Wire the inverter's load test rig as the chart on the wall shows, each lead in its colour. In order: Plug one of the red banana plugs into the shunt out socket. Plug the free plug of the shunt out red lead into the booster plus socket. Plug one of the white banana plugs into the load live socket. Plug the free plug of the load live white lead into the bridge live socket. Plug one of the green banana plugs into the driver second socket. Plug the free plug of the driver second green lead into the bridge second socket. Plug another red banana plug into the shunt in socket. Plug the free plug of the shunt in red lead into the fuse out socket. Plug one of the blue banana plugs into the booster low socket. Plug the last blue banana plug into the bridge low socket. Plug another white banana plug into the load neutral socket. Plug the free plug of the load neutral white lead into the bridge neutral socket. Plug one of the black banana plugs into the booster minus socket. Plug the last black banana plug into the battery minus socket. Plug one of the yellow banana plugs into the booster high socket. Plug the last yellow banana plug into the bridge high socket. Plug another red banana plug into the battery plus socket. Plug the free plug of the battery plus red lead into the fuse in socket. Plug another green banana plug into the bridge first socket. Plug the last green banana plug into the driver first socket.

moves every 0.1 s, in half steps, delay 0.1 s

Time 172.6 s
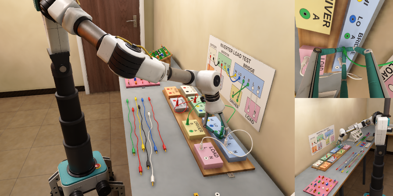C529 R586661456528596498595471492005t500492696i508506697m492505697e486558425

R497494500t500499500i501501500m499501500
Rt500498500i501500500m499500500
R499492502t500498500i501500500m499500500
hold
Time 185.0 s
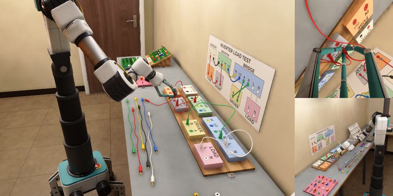C529 R542653548566571525566430526010t500487698i509505698m491505698e474589443

Rm516497494
Ri484497494
hold
Rt500500501
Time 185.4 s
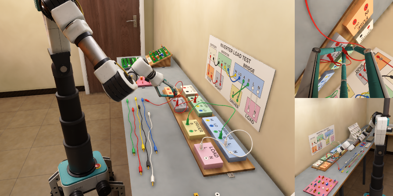C529 R542653548566571525566430526010t500487697i509505698m491505698e474589443

hold
hold
R499500502499502507500t500501500
R499504502498502512500
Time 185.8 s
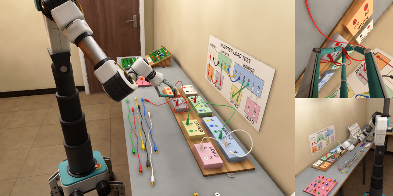C529 R542653548565571525566430526010t500487698i509505698m491505698e474589443

R499504502497504516500
R499506502498502514500m515498495
R500508500
R503508500
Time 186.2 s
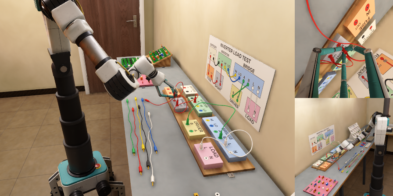C529 R542655548561576523571435526010t500487698i509505698m491505698e476588444

R503508500499500502500
R499506502497500503500
R500502503493500515500i485498495e522486511
R503502503490500528500
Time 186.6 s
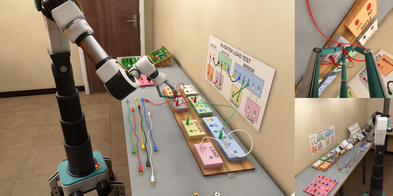C529 R542656548559577523573437526010t500487698i509505698m491506698e476588445

R507498504485502540500i485497494m515496494
R509498505483500546500i484496494m515495494
R508496506480500549500
R506496505482500547500i486496495m513495495
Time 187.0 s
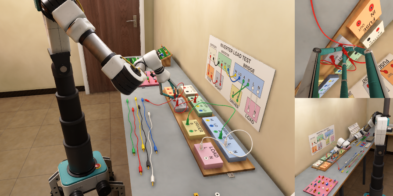C529 R543657548543589517584454530009t500487698i508506698m492507697e482584449

R503496505486500535500i486495495
Rt500502499i487495495
Rm512495496
R496500499
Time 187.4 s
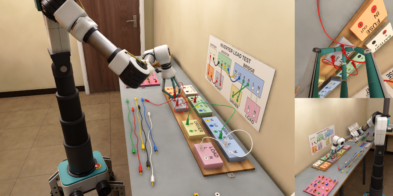C529 R543657548527596511590471532008t500487698i507506697m493506697e488581456

hold
hold
R497496500m511495496
R496494499
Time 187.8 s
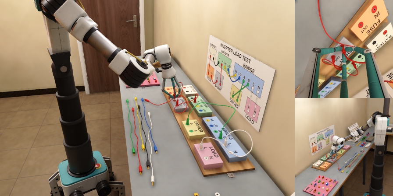C529 R543657548526596510590472532008t500487698i507505697m493506697e489581456

R497492500i488496495
R497490500t500503499i489496496
R495492503
R493494505
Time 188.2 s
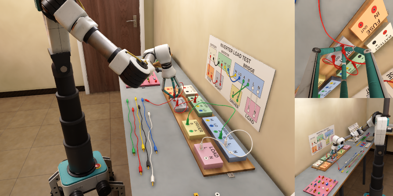C529 R542656548526596510590472532008t500486698i507505697m493505697e489581456

R493498505i489496496m511496496
R495502503
R497504500t500504499m510496497
R500506500i489495496
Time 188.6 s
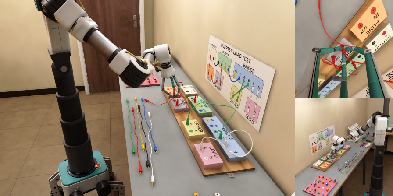C529 R542656549526596510590472532008t500486698i507505697m493505697e489581457

R500506500
R497506500i490495496m510495496
R497506500
hold
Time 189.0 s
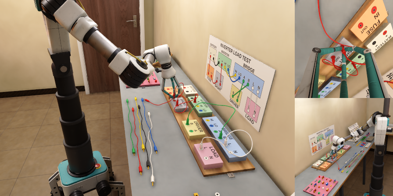C529 R542657548526596510590472532008t500486698i507505697m492505697e489581457

R497506500
Ri490494496
Rm510494496
hold
